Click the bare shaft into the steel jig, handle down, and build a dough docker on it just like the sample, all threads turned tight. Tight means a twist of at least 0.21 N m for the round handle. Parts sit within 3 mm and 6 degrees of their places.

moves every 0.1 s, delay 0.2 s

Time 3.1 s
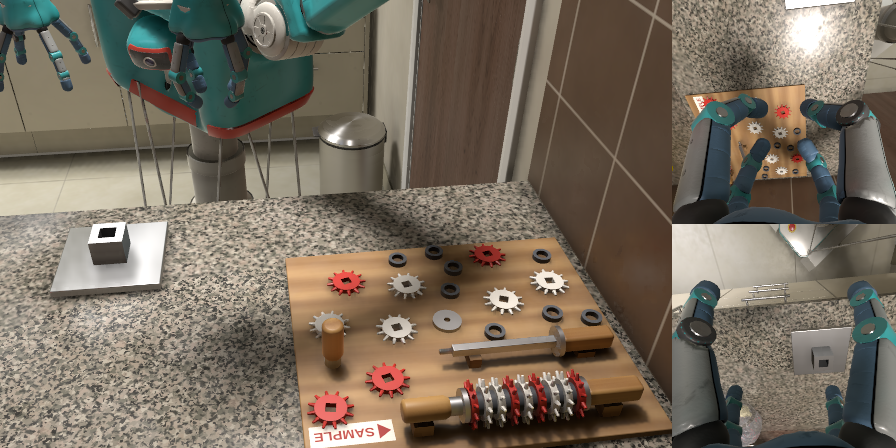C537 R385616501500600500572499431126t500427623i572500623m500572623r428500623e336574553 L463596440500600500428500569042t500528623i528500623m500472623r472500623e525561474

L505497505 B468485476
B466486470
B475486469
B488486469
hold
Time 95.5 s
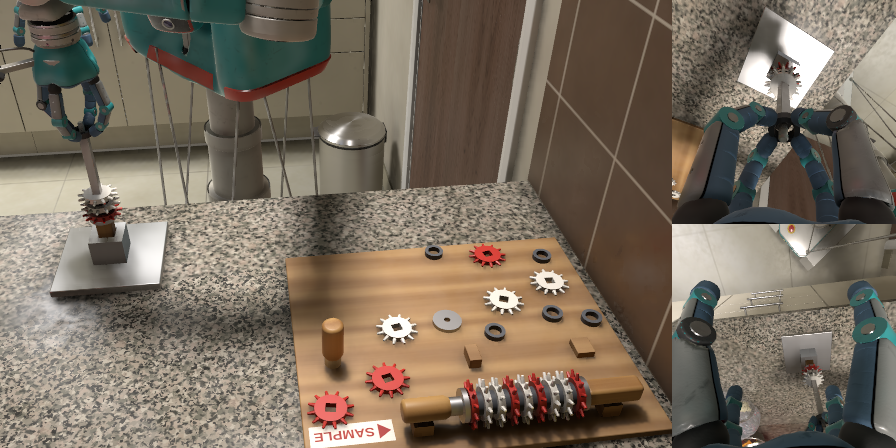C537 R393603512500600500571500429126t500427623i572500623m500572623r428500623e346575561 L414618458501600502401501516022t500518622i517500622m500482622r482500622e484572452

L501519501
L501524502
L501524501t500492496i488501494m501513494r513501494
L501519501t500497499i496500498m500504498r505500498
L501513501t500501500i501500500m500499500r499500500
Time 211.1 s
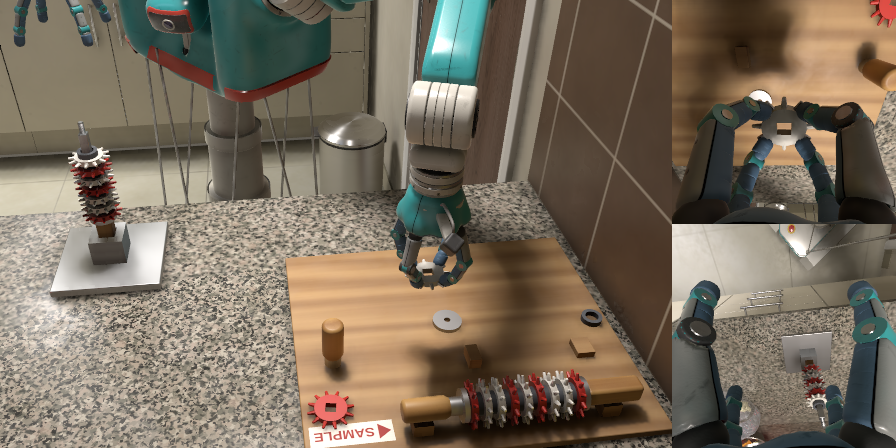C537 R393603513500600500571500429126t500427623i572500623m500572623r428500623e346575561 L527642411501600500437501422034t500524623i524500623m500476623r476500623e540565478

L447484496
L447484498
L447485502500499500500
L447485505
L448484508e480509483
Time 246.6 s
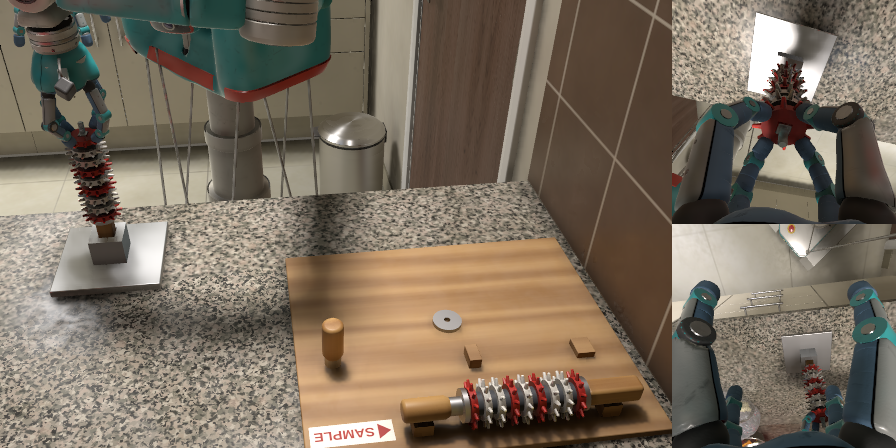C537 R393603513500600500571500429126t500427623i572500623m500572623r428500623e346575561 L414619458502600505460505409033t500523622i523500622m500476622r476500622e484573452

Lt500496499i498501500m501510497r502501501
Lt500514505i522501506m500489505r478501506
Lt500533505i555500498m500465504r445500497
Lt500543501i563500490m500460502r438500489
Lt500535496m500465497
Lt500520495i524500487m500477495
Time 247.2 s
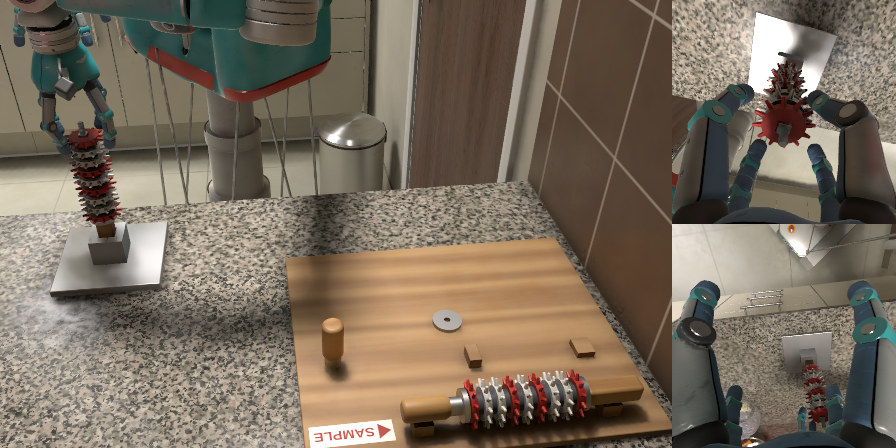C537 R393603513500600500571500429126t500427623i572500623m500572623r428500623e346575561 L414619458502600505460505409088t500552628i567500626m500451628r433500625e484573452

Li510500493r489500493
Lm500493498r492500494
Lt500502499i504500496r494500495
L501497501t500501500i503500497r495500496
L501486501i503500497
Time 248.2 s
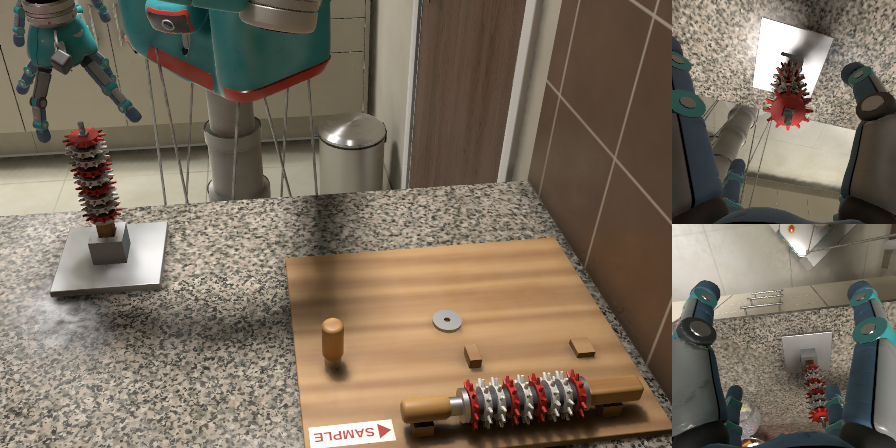C537 R392603513500600500571500429126t500427623i572500623m500572623r428500623e346575561 L416609456502600505460505409115t500564623i595500610m500435624r404500609e485570453

L543519473t500495500m500511500
L543520474t500495500m500511500
L544519477499500500500t500495500m500511499
L545518478t500493500m500511496
L546518479t500492500m500512493
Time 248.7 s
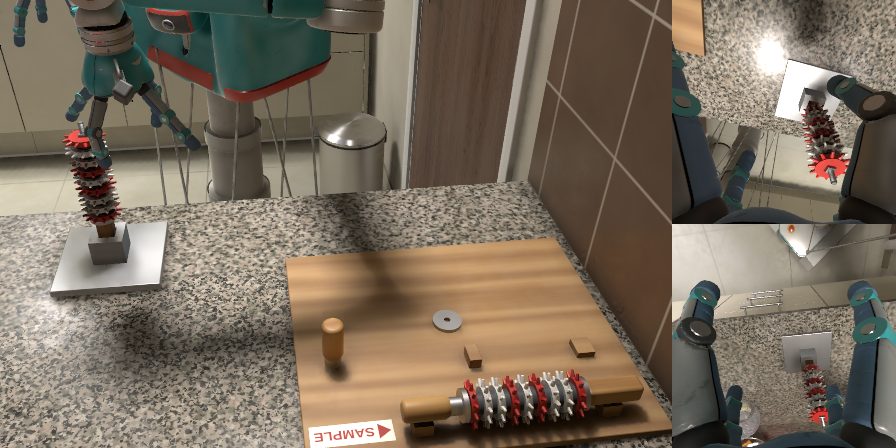C537 R393603512500600500571500429126t500427623i572500623m500572623r428500623e346575561 L438615442502600504460504409089t500554623i596500608m500451623r404500609e504571455

L547519480t500492500m500513489
L547519482499500500500t500492498m500505495
L547518483t500492495m500504495
L548517485t500490492m500502497
L548518486t500490490
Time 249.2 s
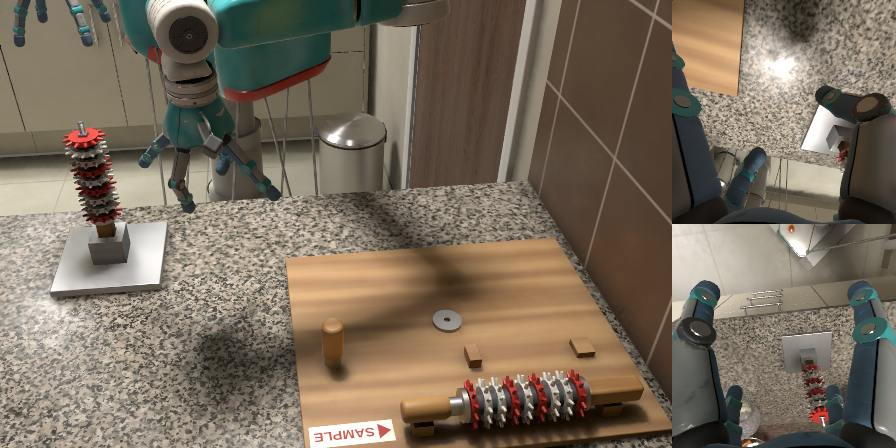C537 R393603513500600500571500429126t500427623i572500623m500572623r428500623e346575561 L465627430501600503460503409060t500541621i596500608m500467614r404500609e527571465

L549519487t500492497i499500500m500504498
L549518489499501501500t500502501i499500500m500500499
L549518491t500500499i500500499m500499500
L550518492t500499497i501500499m500499500
L551518493t500497499i501500500m500505498r502500502
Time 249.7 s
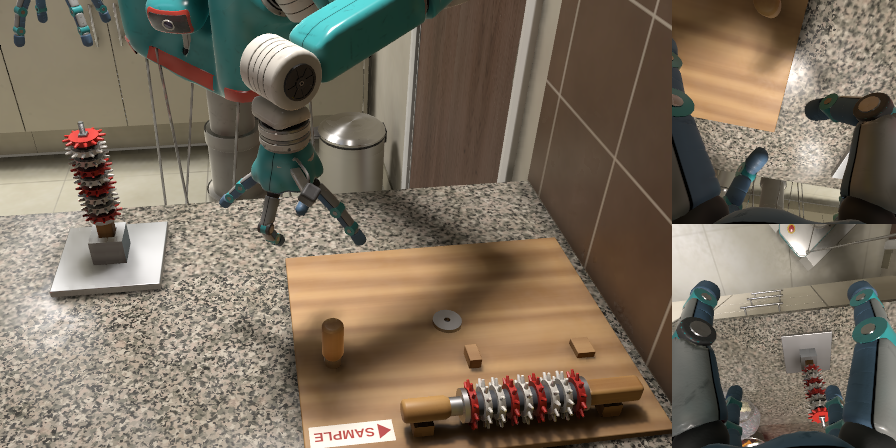C537 R393603512500600500571500429126t500427623i572500623m500572623r428500623e346575561 L489636423500600502459502409049t500533616i595500609m500471611r404500609e536568473

L550518495t500501501i501500500m500500501r499500500
L550518497499500500500t500500499m500499501
L551518498
L551518500
L549519501t500500499
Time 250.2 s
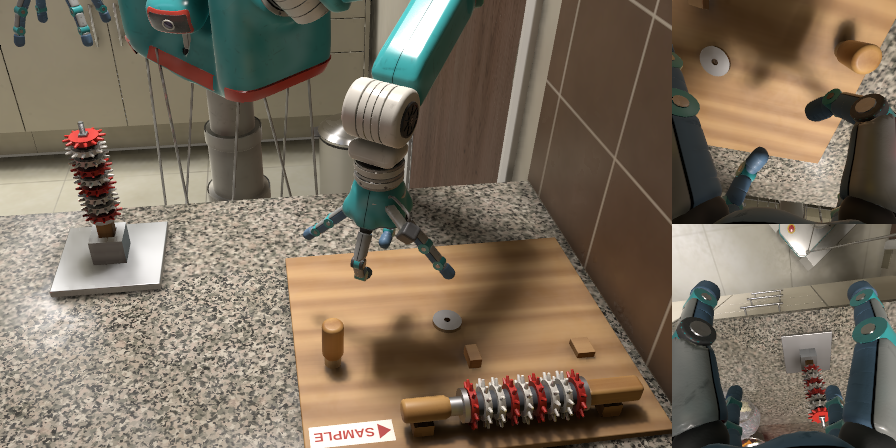C537 R393603513500600500571500429126t500427623i572500623m500572623r428500623e346575561 L517647420500600501459501409048t500531613i597500608m500471611r404500609e542564480

L541521501t500500499
L531525501499500500500
L519526502
L509524501
L503514501
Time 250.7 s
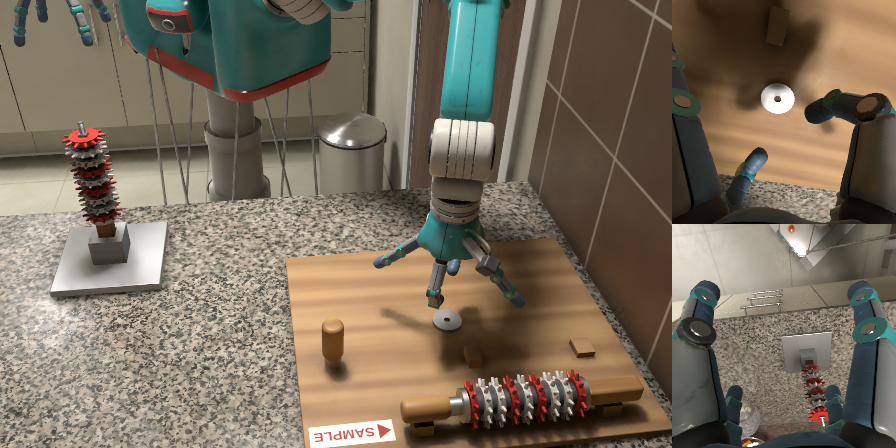C537 R393603513500600500571500429126t500427623i572500623m500572623r428500623e346575561 L538660420500600500459500409048t500531611i597500608m500470611r405500610e542565480

hold
hold
hold
hold
hold
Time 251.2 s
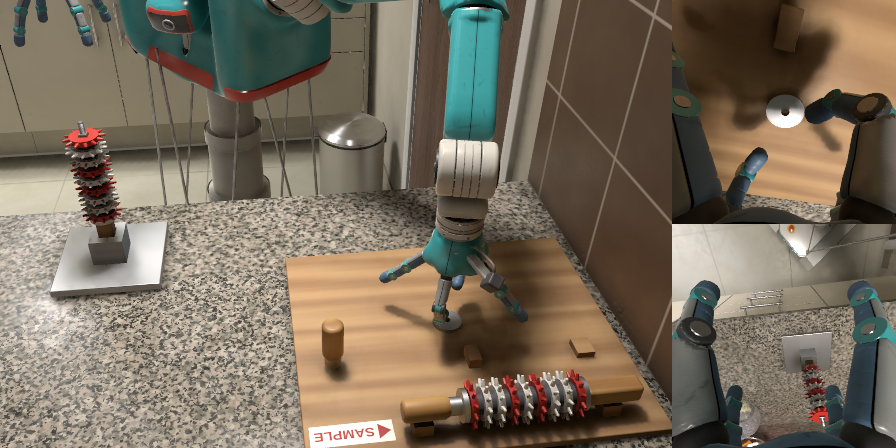C537 R393603513500600500571500429126t500427623i572500623m500572623r428500623e346575561 L540665420500600500459500409048t500531611i596500608m500470611r405500610e542568478

L500499500
L499499500
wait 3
L501507500
L501515500
L501516500
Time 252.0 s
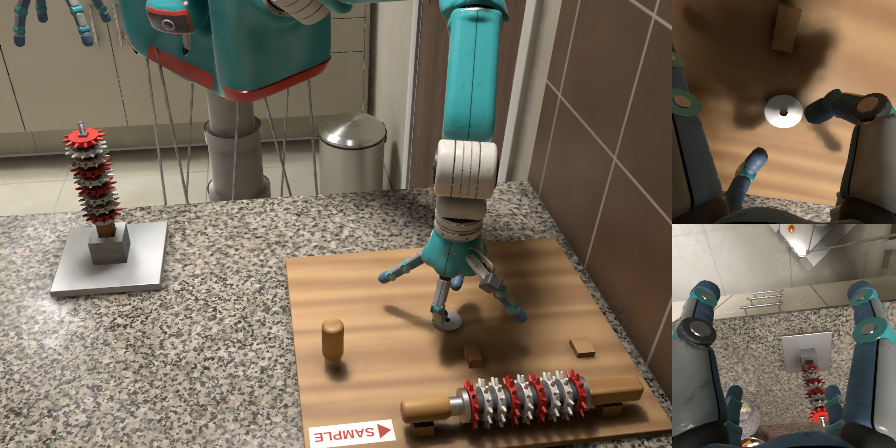C537 R393603513500600500571500429126t500427623i572500623m500572623r428500623e346575561 L539666420500600500459500409048t500531611i596500608m500470611r405500610e541568478

L501513500
L500511501
L501509501
L501505501
hold
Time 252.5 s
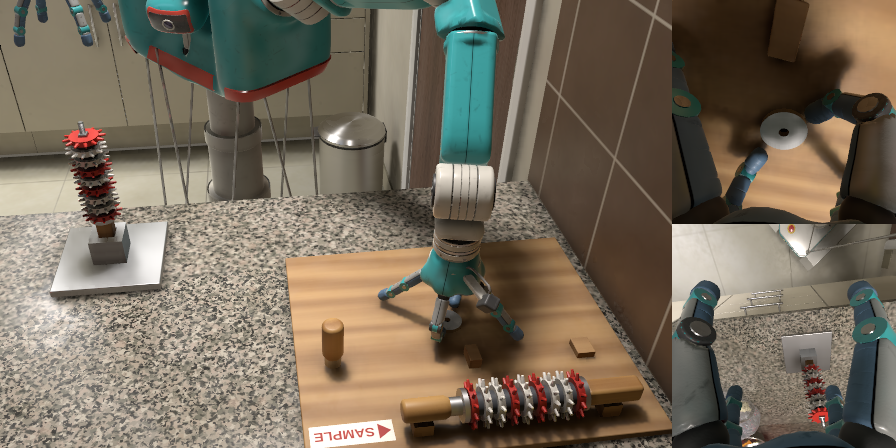C537 R393603513500600500571500429126t500427623i572500623m500572623r428500623e346575561 L539674420500600500459500409048t500531611i596500608m500470611r405500610e540572474

Lt500500501
Lt500497500m500504500
L500499500t500489500m500512500
Lm500512500
Lt500494500m500508500
Lt500499499m500503498r499500499
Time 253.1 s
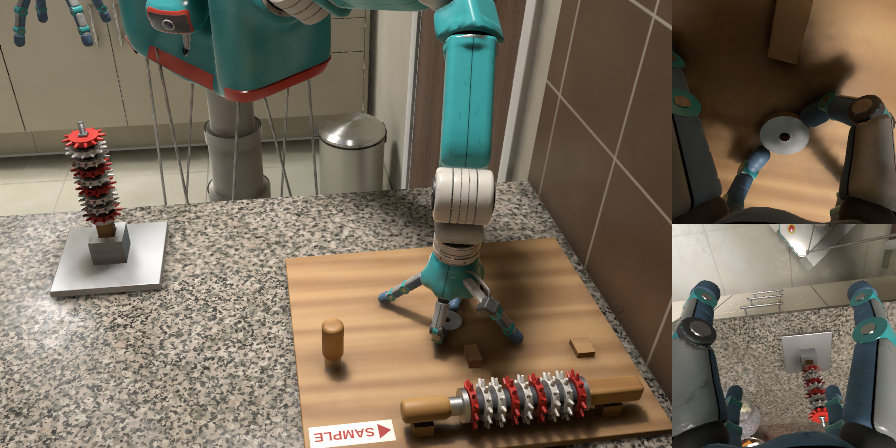C537 R393603513500600500571500429126t500427623i572500623m500572623r428500623e346575561 L539675420500600500459500409036t500525611i596500608m500475612r405500610e540573474

Lt500495496i498500502m500508494r501500501
Lt500492494i495500505m500512491r504500503
Lt500491495i493500505m500513492r506500505
Li494500505m500514493r506500505
Li495500504
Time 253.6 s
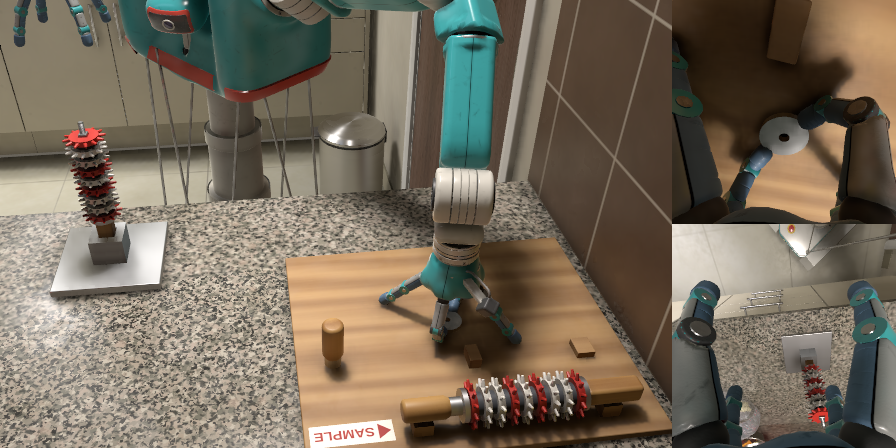C537 R393603513500600500571500429126t500427623i572500623m500572623r428500623e346575561 L539675420500600500459500409034t500524611i594500611m500476611r407500612e540573474

Lt500491495i495500504r506500505
Lr506500505
Li494500504
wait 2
Li494500504
hold
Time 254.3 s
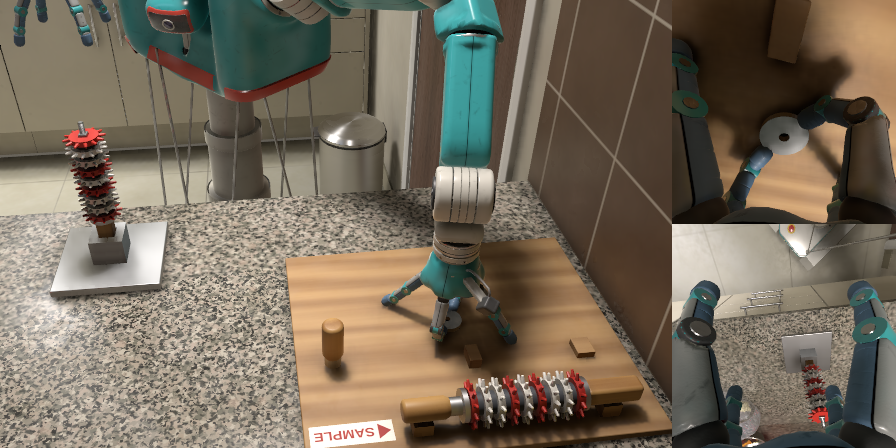C537 R393603513500600500571500429126t500427623i572500623m500572623r428500623e346575561 L539674420500600500459500409034t500524611i588500615m500477611r411500615e540573474

L500499500
L500488500
L498475500
L487465500i496500502
L474461499500501500500
L462466497500502500500
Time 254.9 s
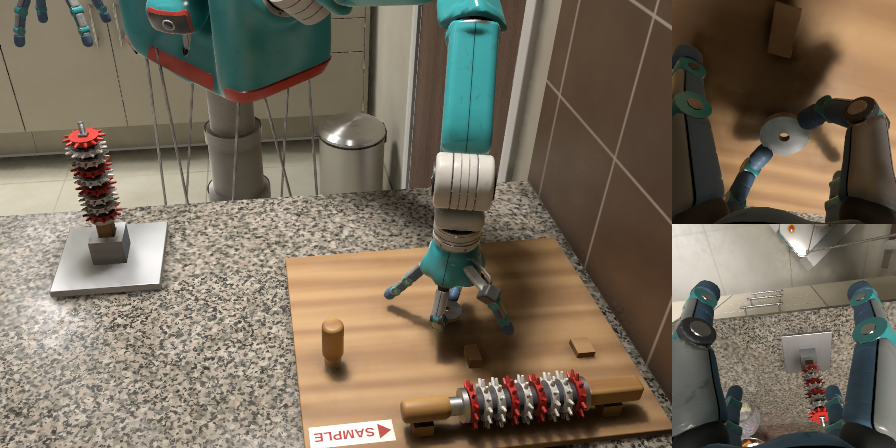C537 R393603513500600500571500429126t500427623i572500623m500572623r428500623e346575561 L537665420500600500459500409034t500524611i583500619m500477611r416500618e541568477

L455473497500503500500i497500502r499500499
L451477498501503500500
L451477499501503500500
L451477502500502500500
L450477503500502501500i501500499m500513493
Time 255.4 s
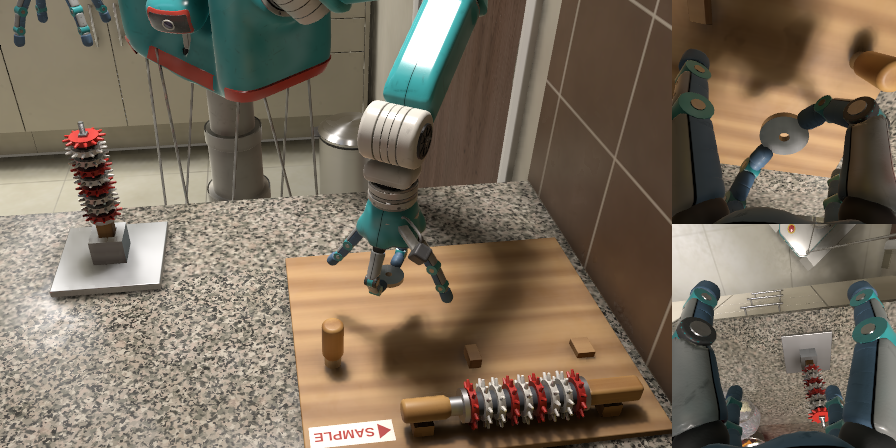C537 R393603513500600500571500429126t500427623i572500623m500572623r428500623e346575561 L516652419500600500455501411034t500524611i579500621m500477611r418500620e541566478

L451477505500503501500
L451477507500503500500
L451477509500503500500i499500500
L452476510500503500500i497500501
L452476512500502500500
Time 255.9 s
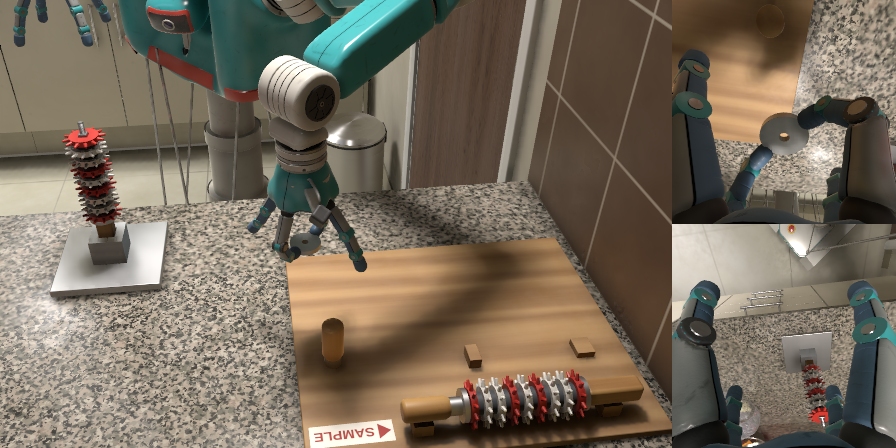C537 R393603513500600500571500429126t500427623i572500623m500572623r428500623e346575561 L486638422500600500450500413034t500524611i579500620m500477611r419500620e535569471

L452477514500502501500i497500501
L454477515500503501500e477505483
L454476517500503500500e474503483
L455476519500503500500e471503483
L455476520500503500500e469503484
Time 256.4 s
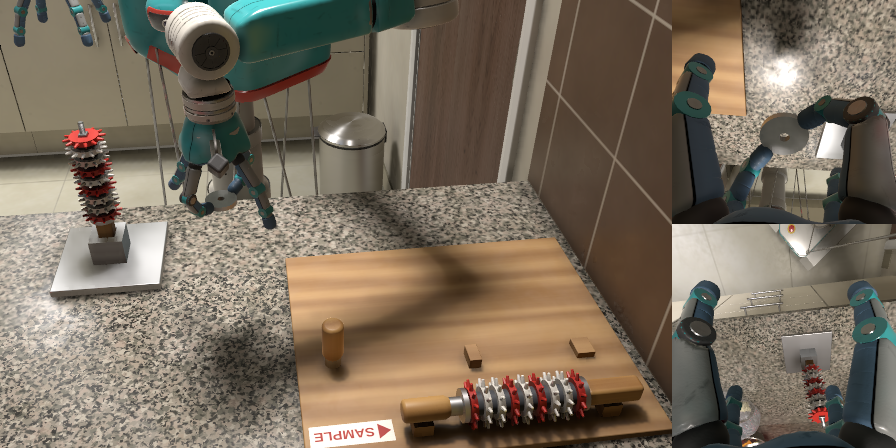C537 R393603512500600500571500429126t500427623i572500623m500572623r428500623e346575561 L462627428500600500446500416034t500524611i575500622m500477611r419500620e527573464

L456476521501503500500e466502485
L457476523e464499487
L457478526500502501500
L457480528500503501500
L458483530500504500500
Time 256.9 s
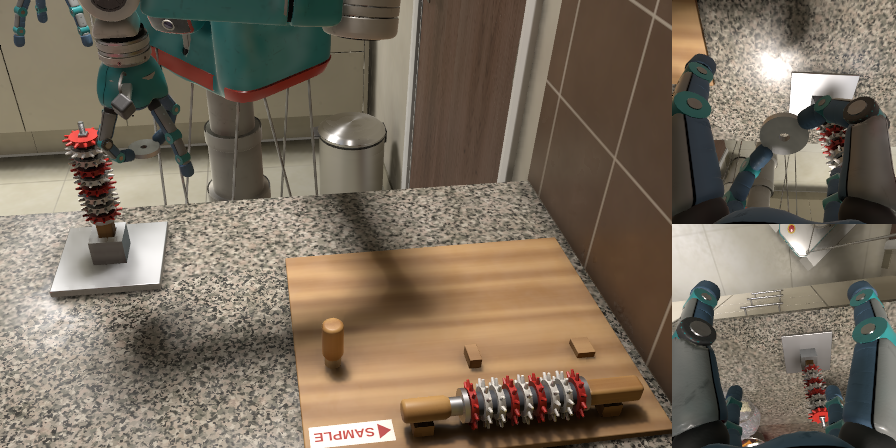C537 R393603512500600500571500429126t500427623i572500623m500572623r428500623e346575561 L438615440500600501442501418034t500524611i575500622m500477611r419500620e509573456

L459488530500503500500
L466496526500502500500
L475503521500502501500
L486511513
L494515506
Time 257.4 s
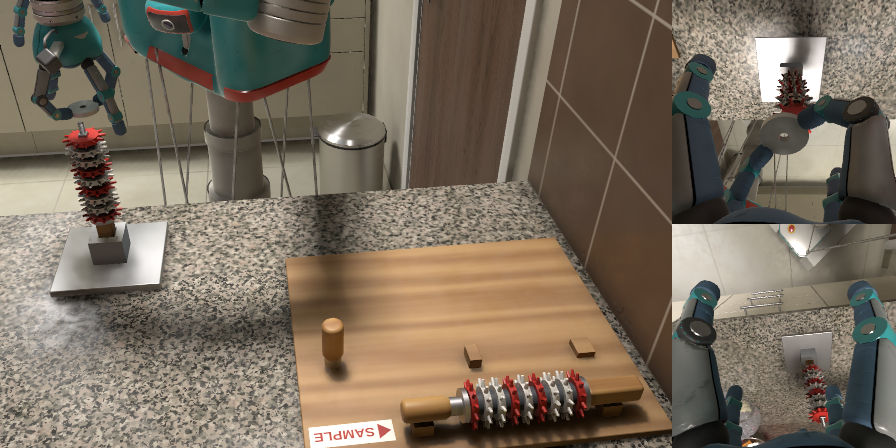C537 R392603513500600500571500429126t500427623i572500623m500572623r428500623e346575561 L416610454500600501438501422034t500524611i575500622m500477611r419500620e488573452

L499510502
hold
L501499501
hold
hold
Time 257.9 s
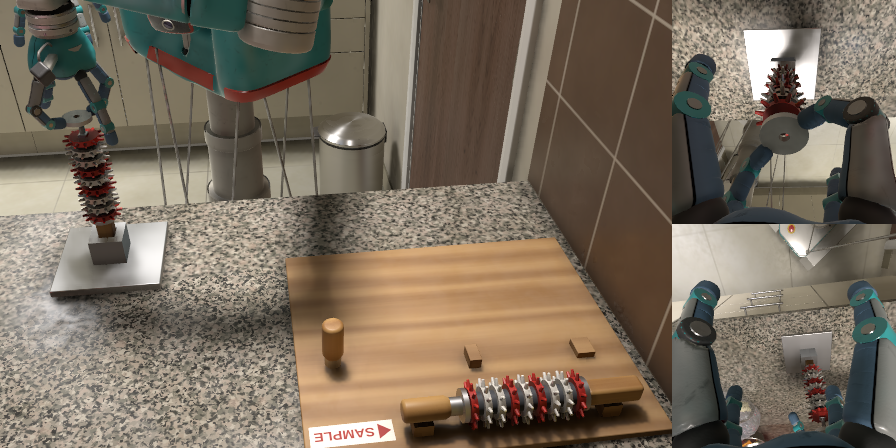C537 R393603512500600500571500429126t500427623i572500623m500572623r428500623e346575561 L413615457500600501437500422034t500524611i575500622m500477611r419500620e484575452

hold
hold
hold
hold
L502499503500500499500
L502501505
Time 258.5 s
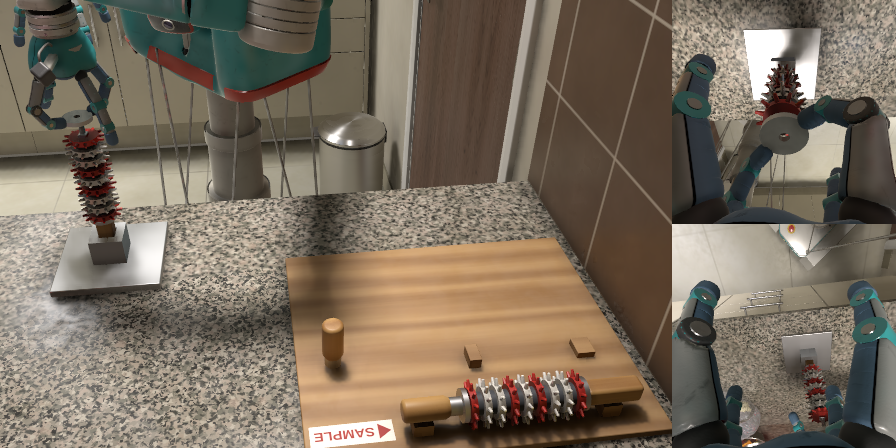C537 R393603512500600500571500429126t500427623i572500623m500572623r428500623e346575561 L414615457499600501437500422034t500524611i575500622m500477611r419500620e484575452

L501502504
L501502502
L501502501
L500502501
L500501501
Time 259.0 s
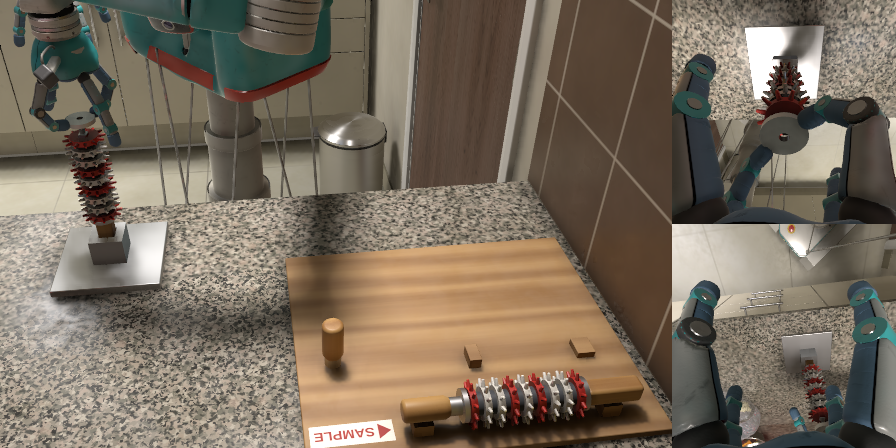C537 R393603512500600500571500429126t500427623i572500623m500572623r428500623e346575561 L414616458500600501437501422034t500524611i575500622m500477611r419500620e484575452

hold
hold
hold
L501504501
L501508501500500501500
L501506501
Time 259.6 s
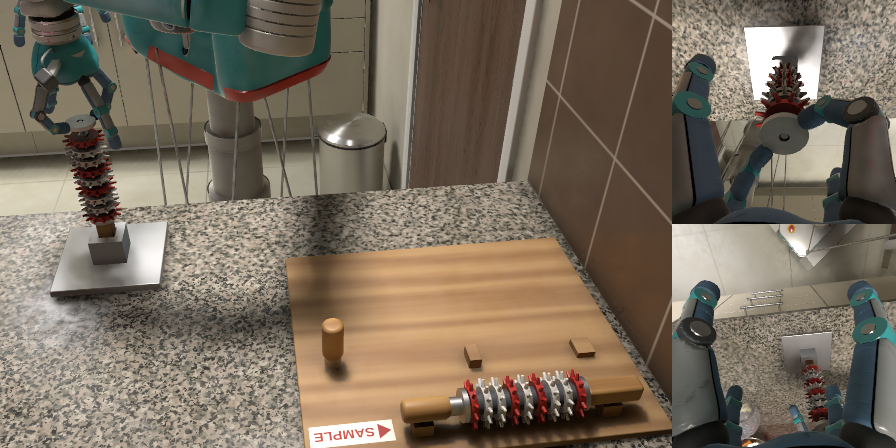C537 R393603512500600500571500429126t500427623i572500623m500572623r428500623e346575561 L414617458500600501437501422034t500524611i575500622m500477611r419500620e484576452

hold
hold
hold
L501498500t500492497m500511496r497500498
Lt500501505i499500501m500499507r500500499
Lt500523514i498500501m500476515r504500502
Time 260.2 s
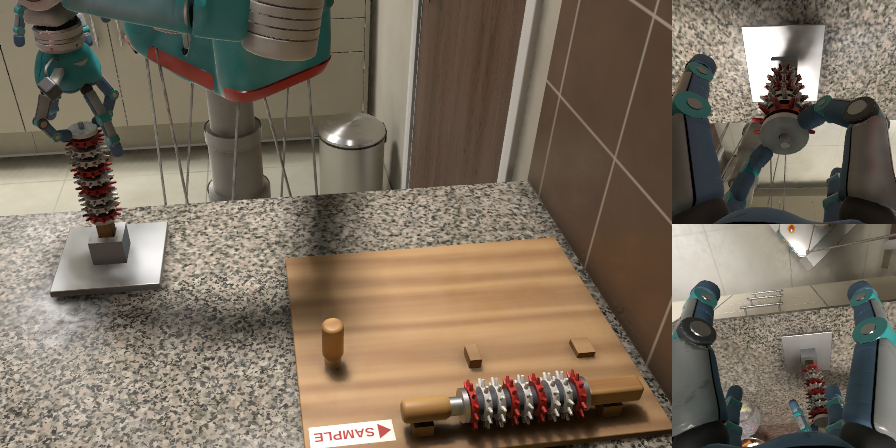C537 R392603512500600500571500429126t500427623i572500623m500572623r428500623e346575561 L414620458500600501437500422034t500524611i575500622m500477611r419500620e485577451

Lt500541512m500456511
Lt500543506i498500501m500455504r502500500
Lm500470498
Lt500514497r497500498
hold
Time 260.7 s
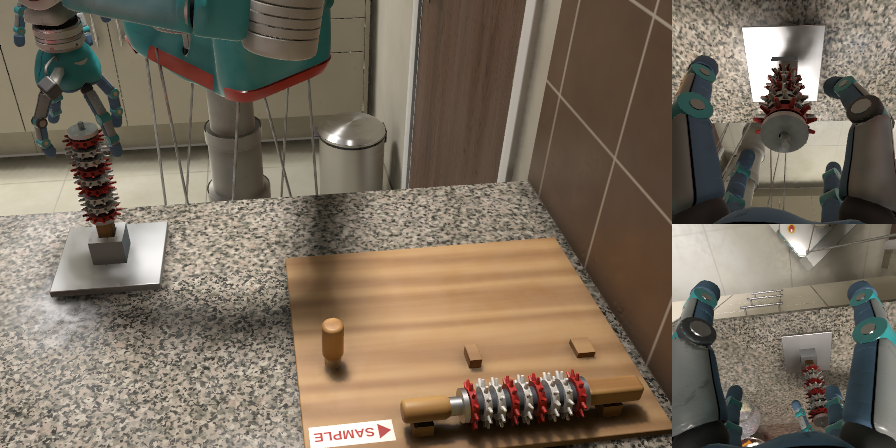C537 R393603513500600500571500429126t500427623i572500623m500572623r428500623e346575561 L414620458500600501437501422105t500559626i574500623m500441626r426500624e485577451

Lt500502499
L501492501
L500480501
L506471496t500490501i491500500m500508500r508500499
L515468489t500487501i488500500m500512500r511500499
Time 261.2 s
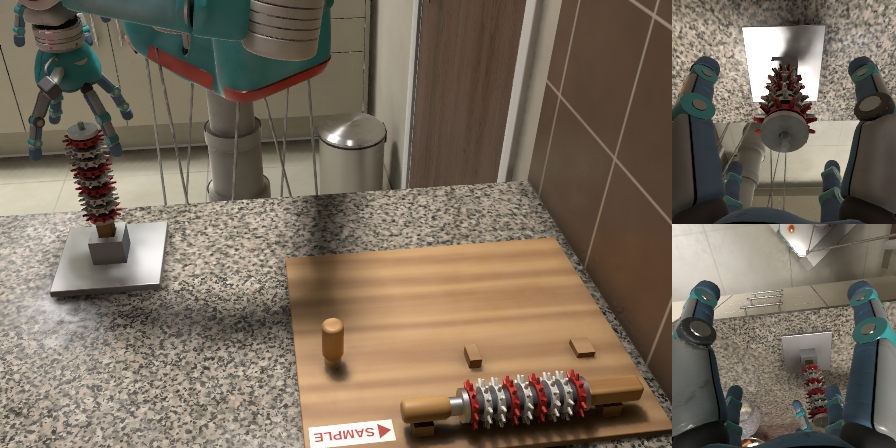C537 R393603512500600500571500429126t500427623i572500623m500572623r428500623e346575561 L414618458500600501437501422126t500573623i573500623m500428623r428500625e485576452

L527480481t500488500i489500500r511500498
L536499474t500492499i490500499m500510499r505500497
L540512471t500495499i489500499m500510499r508500498
L541516470t500496500i489500500m500511500r510500500
L541516471t500495500i488500500m500512500r512500500
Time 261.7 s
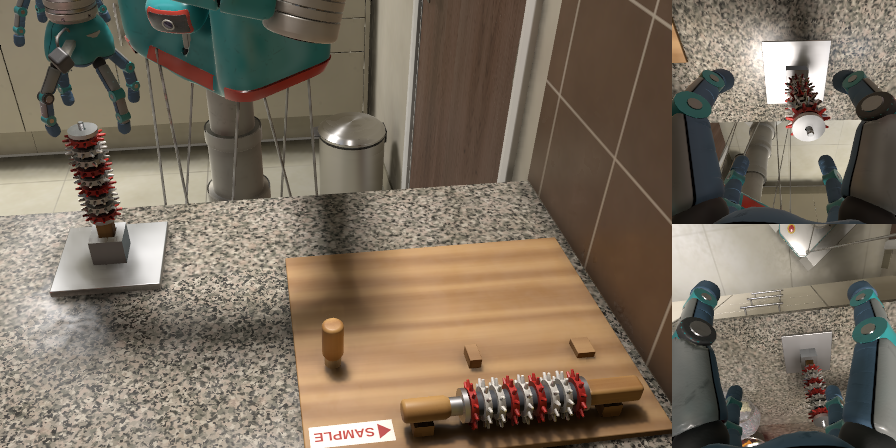C537 R393603513500600500571500429126t500427623i572500623m500572623r428500623e346575561 L424609450500600501437500422105t500559623i559500623m500441624r440500624e495573453

L542516472t500494500i487500500m500512500r512500500e534500510
L542516472t500492500i488500500m500512500r512500500e532497512
L542516472t500492500i488500500m500512500r512500500
L542516473t500492500i488500500m500512500r512500500
L543516473499500499500t500492500i488500500m500512500r512500500
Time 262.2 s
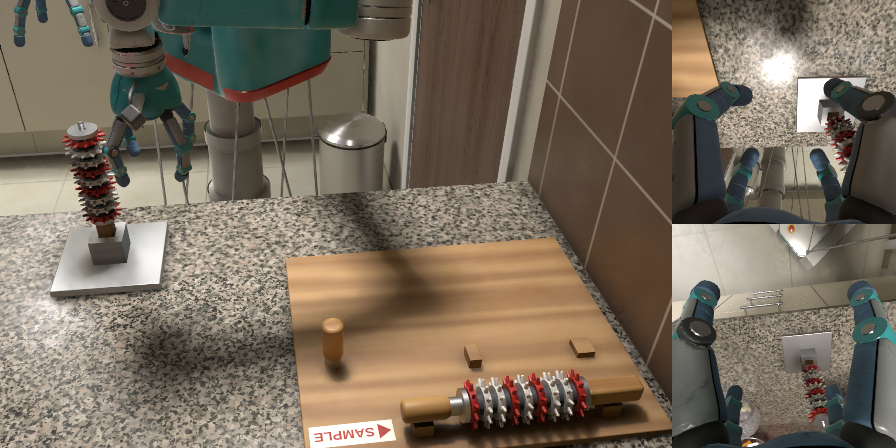C537 R393603513500600500571500429126t500427623i572500623m500572623r428500623e346576561 L447619434499600501437500422079t500550623i542500623m500457623r456500623e514574458

L544516473t500488500i493500500m500510500r512500500
L543515474t500488500i495500500m500505500r505500500
L543515475t500488500i496500500m500504500r505500500
L544516475t500498499i495500499m500505499r504500499
L544516475t500495498i488500496m500511496r512500496
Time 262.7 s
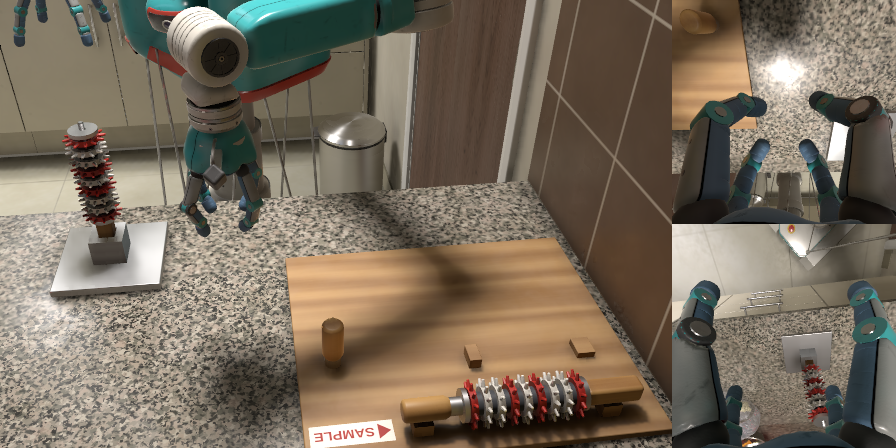C537 R393603513500600500571500429126t500427623i572500623m500572623r428500623e346576561 L470628419500600500437500422049t500535623i529500623m500472623r471500623e526573464

L544516476t500499500i499500500m500501500r501500500
L540518479t500493499i494500498m500506498r506500498
L533522483t500499501i505500502m500495502r496500502
L522524489t500499500i499500500m500501500r501500500
L511525495t500500501i505500502m500495502r496500502
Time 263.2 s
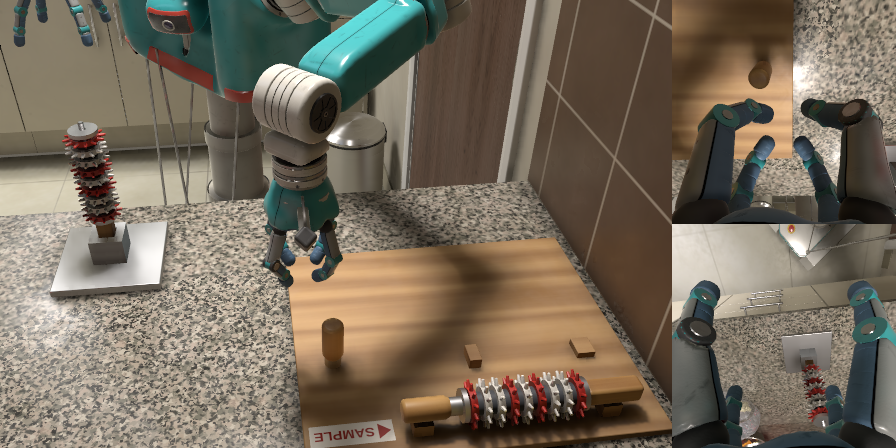C537 R393603513500600500571500429126t500427623i572500623m500572623r428500623e346576561 L493638405500600500437500422036t500528622i522500622m500478622r478500622e530575466

L505518498r497500501
L502508500
Lm500498500
hold
hold
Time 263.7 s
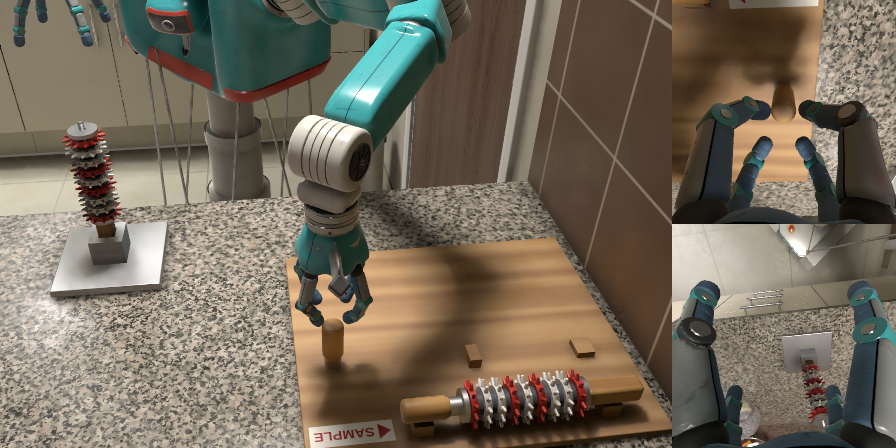C537 R393603512500600500571500429126t500427623i572500623m500572623r428500623e346576561 L500649401500600500437500422038t500526623i525500623m500475623r475500623e530578465

L501506501
L501515502
L500519502
L500518502
L501515501
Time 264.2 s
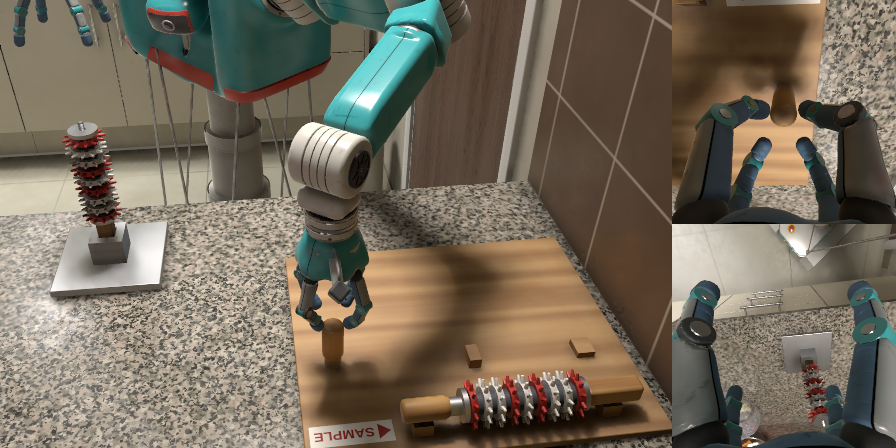C537 R393603513500600500571500429126t500427623i572500623m500572623r428500623e346576561 L500652402500600500437500422038t500526623i525500623m500474623r475500623e530579465

L501512501
L501507501
L501501501
hold
Lt500496500i495500500m500504500r504500500
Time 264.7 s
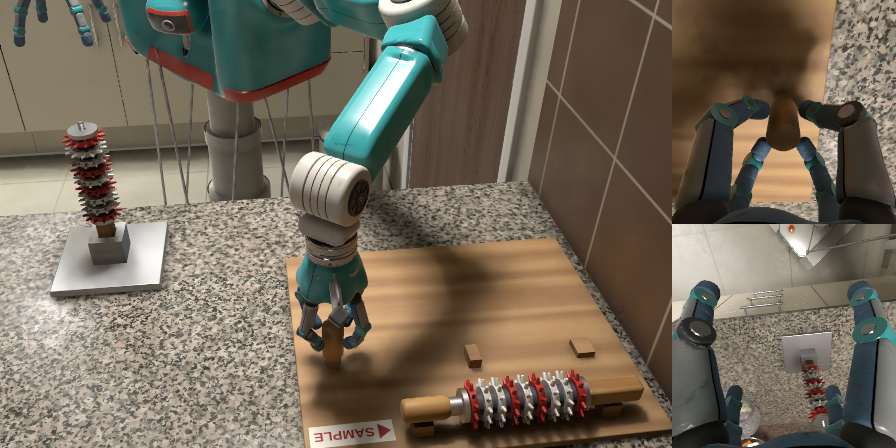C537 R393603513500600500571500429126t500427623i572500623m500572623r428500623e346576561 L500660402500600500437500422038t500526623i525500623m500474623r475500623e529582464

Lt500488500i488500500m500512500r512500500
Lt500488500i488500500m500512500r512500500
Lt500497499i495500498m500505498r505500498
Lt500491495i485500492m500514493r514500493
Lt500484490i475500484m500524485r524500485
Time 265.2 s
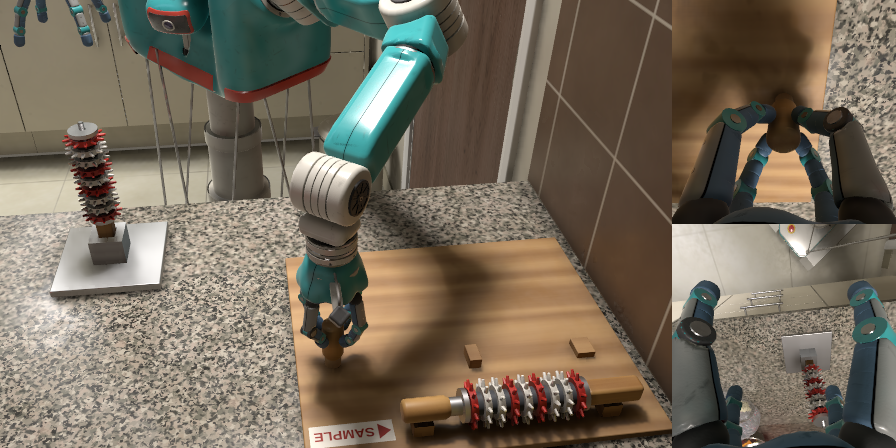C537 R393603513500600500571500429126t500427623i572500623m500572623r428500623e346576561 L500660402500600500437500422024t500518624i519500625m500481624r481500624e529582464

Lt500480488i472500482m500527483r528500482
Li472500482m500527483
Lr528500482
Li472500482m500528483
L500499500t500481489i471500481m500528482r529500481
hold
Lt500480488i470500480m500529481
L500496501
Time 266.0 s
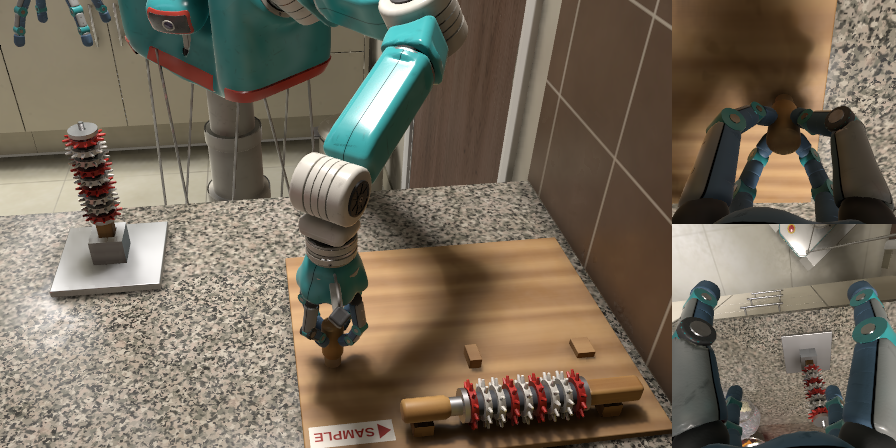C537 R393603513500600500571500429126t500427623i572500623m500572623r428500623e346576561 L500660402500600500437500422021t500517622i517500623m500482622r483500622e529582463

L500485501
L499472501
L489463502500495500500
L478460504500489500500
L469466506500485500500e493491497
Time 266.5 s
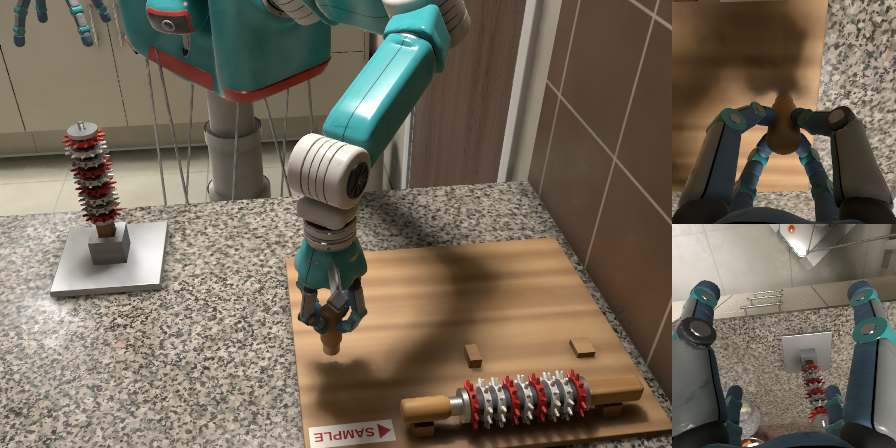C537 R393603513500600500571500429126t500427623i572500623m500572623r428500623e346576561 L498650402500600500440500420021t500517622i517500623m500482622r483500622e530579465

L464473508500483500500e489493494
L462477510500482500500e488497493
L462478511501481500500
L462477512501481501500
L462477513500482501500
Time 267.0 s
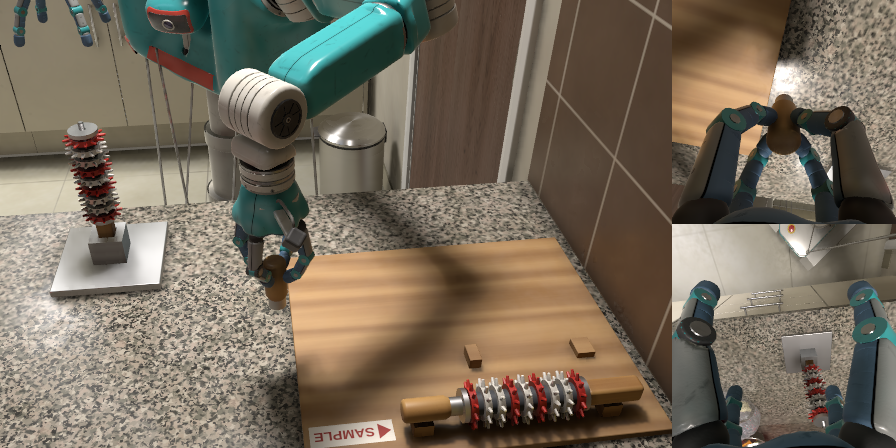C537 R393603513500600500571500429126t500427623i572500623m500572623r428500623e346575561 L481637406500600500464500407021t500517622i517500623m500482622r483500622e526576463

L461478516500482500500
L462478517500481500500
L463477519500481500500
L464477521500482500500
L464477523501482501500
